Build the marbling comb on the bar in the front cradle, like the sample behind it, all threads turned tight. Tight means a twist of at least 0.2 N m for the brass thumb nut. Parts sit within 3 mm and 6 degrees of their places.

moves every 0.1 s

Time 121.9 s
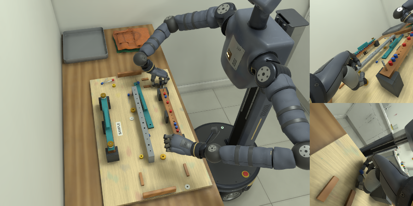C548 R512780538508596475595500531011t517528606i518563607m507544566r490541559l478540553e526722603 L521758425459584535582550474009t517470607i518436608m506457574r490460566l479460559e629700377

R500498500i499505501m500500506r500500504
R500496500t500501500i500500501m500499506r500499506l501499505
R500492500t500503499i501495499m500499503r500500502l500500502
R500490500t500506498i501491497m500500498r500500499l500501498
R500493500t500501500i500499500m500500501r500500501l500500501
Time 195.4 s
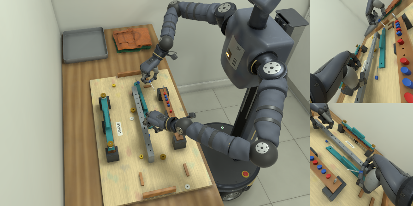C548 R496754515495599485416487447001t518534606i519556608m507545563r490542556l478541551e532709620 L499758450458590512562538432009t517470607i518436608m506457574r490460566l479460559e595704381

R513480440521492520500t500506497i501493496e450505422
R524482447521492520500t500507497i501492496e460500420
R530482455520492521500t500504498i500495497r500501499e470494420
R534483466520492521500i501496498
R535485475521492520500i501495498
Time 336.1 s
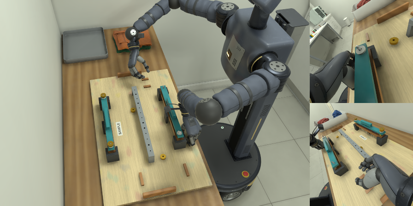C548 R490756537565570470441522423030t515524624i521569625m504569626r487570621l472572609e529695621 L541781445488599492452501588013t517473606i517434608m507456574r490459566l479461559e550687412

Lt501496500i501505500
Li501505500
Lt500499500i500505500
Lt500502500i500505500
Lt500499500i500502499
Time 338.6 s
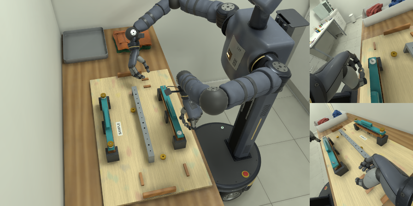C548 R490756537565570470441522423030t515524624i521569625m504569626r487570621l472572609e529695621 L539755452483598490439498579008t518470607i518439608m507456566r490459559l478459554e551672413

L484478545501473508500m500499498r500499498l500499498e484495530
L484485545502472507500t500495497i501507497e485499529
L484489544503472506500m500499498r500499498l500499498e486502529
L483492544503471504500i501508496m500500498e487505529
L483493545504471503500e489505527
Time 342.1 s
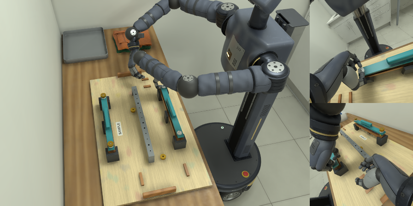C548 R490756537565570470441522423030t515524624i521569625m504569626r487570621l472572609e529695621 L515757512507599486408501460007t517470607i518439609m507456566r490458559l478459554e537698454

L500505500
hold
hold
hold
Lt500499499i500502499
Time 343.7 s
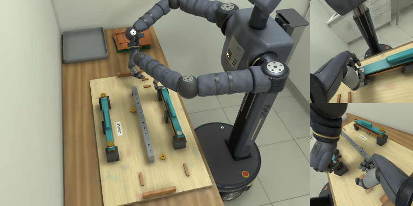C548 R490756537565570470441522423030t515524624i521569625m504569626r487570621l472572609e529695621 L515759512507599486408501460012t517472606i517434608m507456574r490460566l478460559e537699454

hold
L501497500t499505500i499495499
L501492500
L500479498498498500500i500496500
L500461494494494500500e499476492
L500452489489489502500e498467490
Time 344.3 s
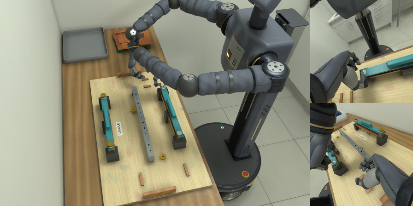C548 R490756537565570470441522423030t515524624i521569625m504569626r487570621l472572609e529695621 L515753511507598484409500458019t516477606i517429607m507456574r490460566l479461560e536693452

L500454484484484503500e500465489
L500462481481480503500e502468489
L499471479481478504500
L499479479481477505500
L499485479481477505500
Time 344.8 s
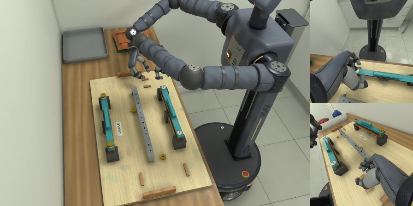C548 R490756537565570470441522423030t515524624i521569625m504569626r487570621l472572609e529696621 L515731500512588455431475432019t516477606i517429608m507456574r490460566l479461560e538677446

L499489479482477506500
L499492479483477507500e506480487
R502498498 L499495478483477507500e506482488
R504494495501501502500 L499498478484476507500e506484488
R510488486504505505500 L499500478485476508500e507485487
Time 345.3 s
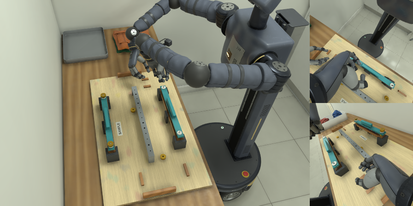C548 R491755536564571470440522423030t515524624i521569625m504569626r487570621l472572609e530695621 L515726487527573437469445423019t516477606i517429608m507456574r490460566l479461560e540668439

R520482471508509510500 L498502477485476509500e507485488
R527481462509511514500 L499503479487478509500
R527484462508510514500e495465494 L499502482490481508500
R525488465507510512500 L499503484492483507500
R525489466507510511500e487479482 L499504485492484507500
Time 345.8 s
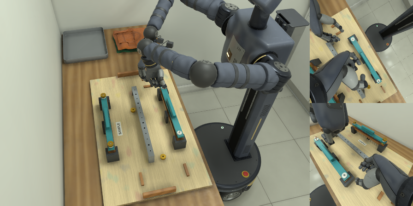C548 R502748519542587472423517438030t515524624i521569625m504569626r487570621l472572609e528679620 L515727477542564436507427432019t516477606i517429608m507456574r490460566l479461560e544662433

R526490464508510512500e482498477 L498503484492483507500
R525490463508511513500e476507466 L499502484492482508500
R526491458509513514500e469503448 L499503482491481509500
R528492452510514516500 L499504478491478511500e511487488
R525495458508512514500 L499504475491476512500
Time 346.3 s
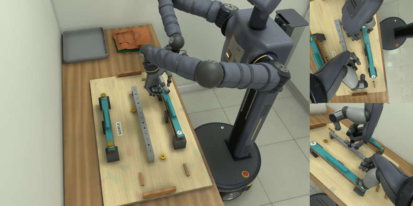C548 R515744501517596480411507455030t515524624i521569625m504569626r487570621l472572609e515678595 L515729469553561441536421451019t516477606i517429608m507456574r490460566l479461560e548657427

R518500472505508510500 L499502474491475513500
R511504489 L500504477491475514500
L499503479492475515500
R500501502500500500500 L499503479493475515500
L500503477494475515500e514496481
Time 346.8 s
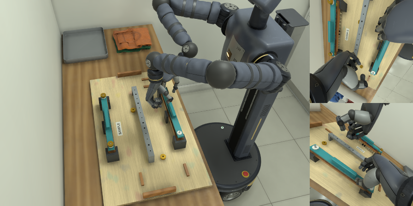C548 R521744491503599485407498464030t515524624i521569625m504569626r487570621l472572609e511678579 L515731455560569460573432493019t516477606i517429608m507456574r490460566l479461560e556650419

L501505475495475515500e514500479
L501507475495476516500e514506476
L501508476496476517500
L501510477496476517500e514509477
R500499501 L501513477497476518500e513512477
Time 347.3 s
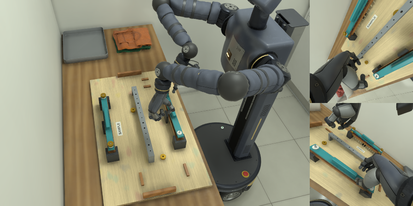C548 R521744491504599486407498464030t515524624i521569625m504569626r487570621l472572609e511678579 L515736443551584480584457534019t516477606i517429608m507456574r490460566l479461560e563652407

L502517476498477518500e513518476
L502520476499477519500e513521477
L502523477499477519500e512522479
L503529477500478520500e511530479
L503536477500478520500e511537478
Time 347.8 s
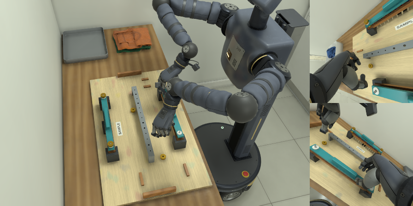C548 R521744491503599486407498464030t515524624i521569625m504569626r487570621l472572609e511678579 L515748431524597494572486569019t516477606i517429608m507456574r490460566l479461560e570664395

L503543479501480519500e509543482
L502549482501484517500
L501547488501489512500
L500537494500494507500
L500524499e498521500
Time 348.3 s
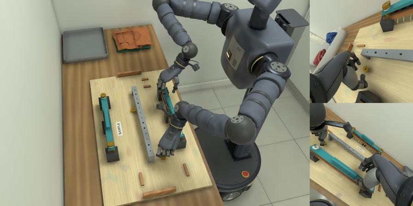C548 R521744491503599486407498464030t515524624i521569625m504569626r487570621l472572609e511678579 L515771423500600499553501585019t516477606i517429608m507456574r490460566l479461560e572683390

L500513500e500515499
L500506499e502509499
L500502500
hold
hold
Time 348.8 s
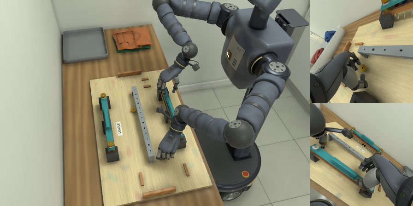C548 R521744491503599486407498464030t515524624i521569625m504569626r487570621l472572609e511678579 L515775423499600498553502585019t516477606i517429608m507456574r490460566l479461560e572688390

hold
hold
L498505497
L496509494501499500500
L496511493
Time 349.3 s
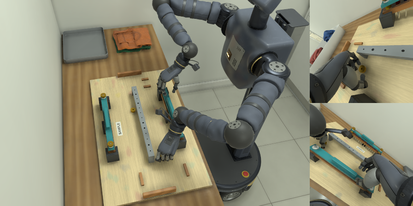C548 R521744491503599486407498464030t515524624i521569625m504569626r487570621l472572609e511678579 L514778421499600499552501585019t516477606i517429608m507456574r490460566l479461560e572689390

L497510495
L499508497
L500506499
hold
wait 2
Lt501495500i500505500
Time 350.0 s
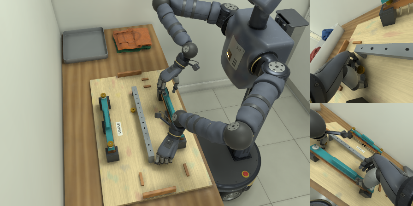C548 R521744491503599486407498464030t515524624i521569625m504569626r487570621l472572609e511678579 L514781420499600499552501585019t516477606i517429608m507456574r490460566l479461560e572691390

hold
Li500505500
Li500505500
Lt500498500i500505500
Lt500502500i500501500
Lt500500499i500502499r500500499l500500499
R500500500 Lt500496498i501504498m500500497r500500497l500500497
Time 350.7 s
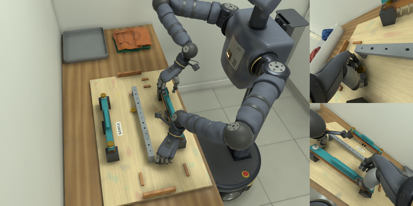C548 R521744491503599486407498464030t515524624i521569625m504569626r487570621l472572609e511678579 L514781420499600499552501585013t517474607i518435608m507456574r490460566l479461560e572691390

Lt500494497i501506497l501500497
Lt500495498m500500497r500500497
L500498500t501494498i501507497m500500497r500500497l501499498
L500494500i501507498m500500497l500500498
L500489500m500500497r500500497l500500498
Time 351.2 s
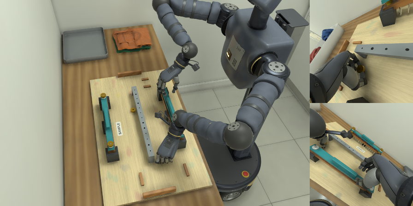C548 R521744491504599486407498464030t515524624i521569625m504569626r487570621l472572609e511678579 L514780420499600499552501585010t518471606i518436607m507456569r490460561l479460555e573691390

L500486500m500500497r500500497l500500498
L500487500
Li502508496m500500497r500499497l500499498
hold
hold
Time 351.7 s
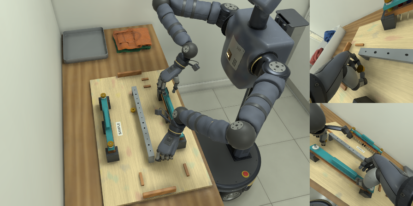C548 R521744491504599486407498464030t515524624i521569625m504569626r487570621l472572609e511678579 L514776420499600499552501585010t518471606i518436608m507456565r491459557l479460552e574689389

Li501508497m500499498r499499499l500499499
hold
hold
R497498497502500498500 L501494501499503501500r500499499
R493496492504500494500 L501487502499507502500e506491495
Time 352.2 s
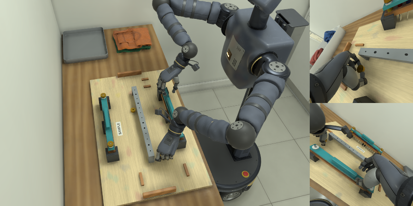C548 R520744491505599487407499464030t515524624i521569625m504569626r487570621l472572609e511677579 L514775420499600499554502584010t518471606i518436608m507455563r490458556l478459551e574688388

R487500483508500487500 L502477504499515505500
R481507476512500480500 L504471506499524508500
R478513471514500477500 L505470506499528509500e542494479
R478516470514499477500 L503471505499528509500e545499481
R479520472514499478500 L501474504499527509500e543499485
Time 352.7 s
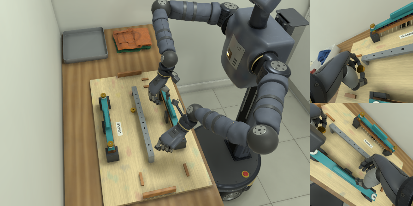C548 R513747481534594505412534467030t515524624i521569625m504569626r487570621l472572609e510679563 L515762423487599499579511560010t518471606i518436608m507455563r490458556l478458551e591684380

R479521475513500479500 L499476504499526509500e539497489
R485519482509500485500 L498476504499527509500e541499490
R491517490505500491500 L499475503499528509500e541504493
R496510496 L503475505499528509500
R498503499501500500500 L508476507499528509500
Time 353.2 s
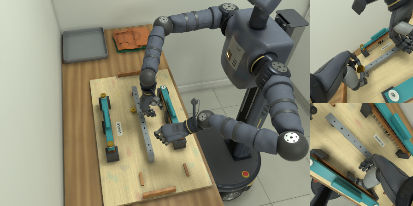C548 R507756471559578521427563475030t515524624i521569625m504569626r487570621l472572609e512689545 L514749425472596507595527514010t518471606i518436608m507455563r490458556l478458551e612684376

L509481509499526508500
L508485508499525508500
L504492505499515505500e512503499
L497500500500496500500t499496499i501508496r500499500
L491507498502481495500
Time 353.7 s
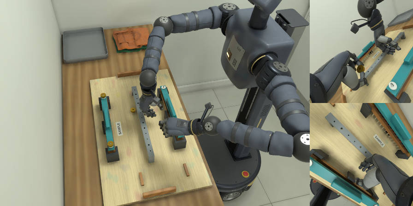C548 R507756471559578522426563475030t515524624i521569625m504569626r487570621l472572609e512688545 L517741429466593516591537482010t518471606i518436608m507455563r490457556l478458551e621685376

L481506495502474494500
L477506495502471494500
L478506500502471493500
L484507507502471493500
L492507513501471493500
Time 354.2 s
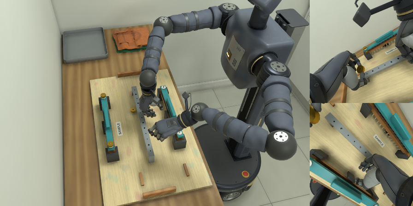C548 R506757471559578522426563475030t515524624i521569625m504569626r487570621l472572609e512688545 L507745428472596504592525531010t517471607i518436607m507455563r490457556l478458551e599685378

L501507517501471493500
L509506519501471492500
L519507520501471492500e454503524
Re500499500 L527508518501471492500e460499523
L534508514501471492500e467501520
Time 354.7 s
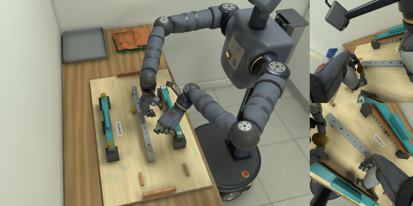C548 R506757471559578522426563475030t515524624i521569625m504569626r487570621l472572609e512688545 L512749436483599496569514571010t517471607i518436607m507455563r490457556l478458551e575686388

L540507510502471492500e475502518
Re499500500 L540507507502473492500e481497514
Re499500500 L534508503501479493500e486492511
L524508501500487495500e491491508
L512507500500494497500e495494505
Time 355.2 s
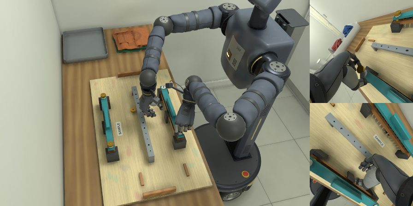C548 R506756471559578522426563475030t515524624i521569625m504569626r487570621l472572609e512688545 L531753440497600495532506595010t517471607i518436607m507455563r490457556l478458551e566685395

L504506500e497496503
hold
L500501500
hold
hold
hold
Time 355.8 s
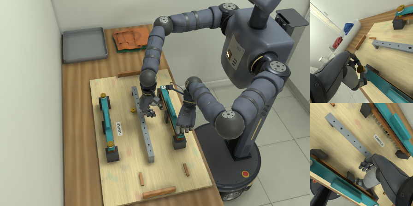C548 R506757471559578522426563475030t515524624i521569625m504569626r487570621l472572609e512688545 L533755440499600495529505596010t517471607i518436607m507455563r490457556l478458551e565684396

L500500500502500500500t500495497
L500501499503500499500
L501502499
L500503500
L500503501
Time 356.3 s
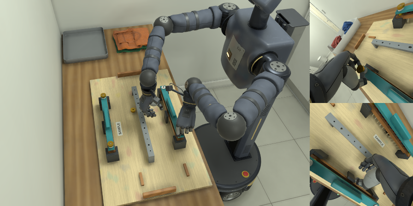C548 R506756471559578522426563475030t515524624i521569625m504569626r487570621l472572609e512688545 L533756440500600498529502596010t517471606i518436607m507455563r490457556l478458551e566684395

L500503501
L500503500
hold
hold
hold
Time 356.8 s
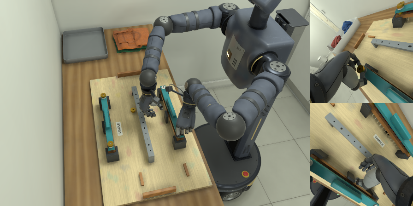C548 R506757471559578522426563475030t515524624i521569625m504569626r487570621l472572609e512688545 L533757440500600498529502596010t518471606i518436607m507455563r490457556l478458551e566685395

hold
L500502500
L500504500
hold
L500501500
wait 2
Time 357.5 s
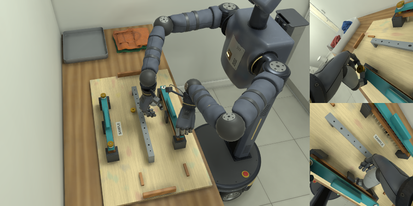C548 R506756471559578522426563475030t515524624i521569625m504569626r487570621l472572609e512688545 L532758440500600498529502596010t518471606i518436607m507455563r490457556l478458551e566685395

R500490500
R500482500
R500486500
hold
hold
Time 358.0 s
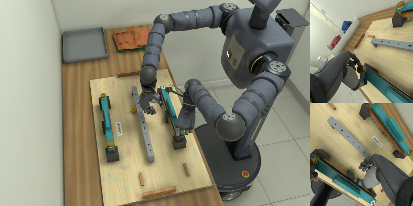C548 R506752471559578522426563475030t515524624i521569625m504569626r487570621l472572609e512686545 L532758440500600498529502596010t518471606i518436607m507455563r490457556l478458551e566685395

hold
Rt500499500i500502500m500499499
Rt500491502i499511502m501491494r500495498l500498500
Rt500479502i497522502m501478477r501479485l503486496
Rt500472500i495530499m502477462r502472467l506471482
Rt500472497i495524496m501486462r503477454l506470463
